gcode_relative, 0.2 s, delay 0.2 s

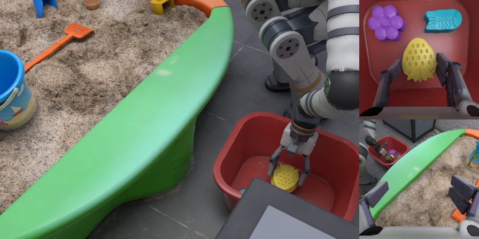R 485 -153 489, 4 75 -66, 100 -4 1, 120. L 185 334 61, 18 21 -96, 74 -67 -1, 71. Camera 655 990 1050, -16 -67 -72, -98 22 1

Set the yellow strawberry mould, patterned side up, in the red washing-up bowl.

T2 G91 G1 X0.0 Y0.1 Z-4.8 A0.0 B0.0 C0.0 S70.0
